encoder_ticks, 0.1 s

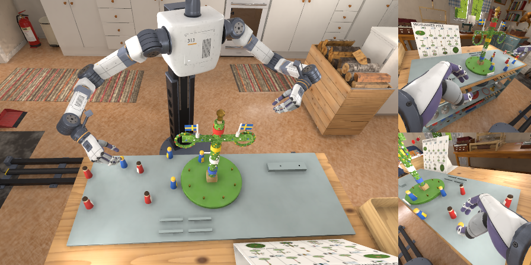R joints -37 53 42 92 111 -64 -12, 375 -509 109, 8 69 -72, 99 -12 -1, 38, tips 15 20 125, 24 73 125, 7 73 125, -10 40 66, -22 39 59. L joints 23 50 -10 100 104 -75 0, 493 229 215, -30 -65 -70, -84 53 -13, 36, tips 15 -21 125, 24 -73 125, 6 -72 125, -10 -40 66, -22 -39 59. Torso joints 735. Base. Camera 1055 -495 891, -60 34 -72, 45 89 4
1628,2649,2525,3092,3315,1316,1915,38,15,20,125,24,73,125,7,73,125,-10,40,66,-22,39,59,2311,2613,1938,3189,3237,1197,2043,36,15,-21,125,24,-73,125,6,-72,125,-10,-40,66,-22,-39,59,735,0,0,2048

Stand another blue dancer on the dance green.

1648,2642,2514,3048,3326,1292,1860,39,15,20,125,24,74,125,7,73,125,-10,40,66,-21,39,59,2311,2614,1938,3189,3238,1196,2043,36,15,-22,125,24,-73,125,6,-72,125,-10,-40,66,-21,-39,59,735,0,0,2048
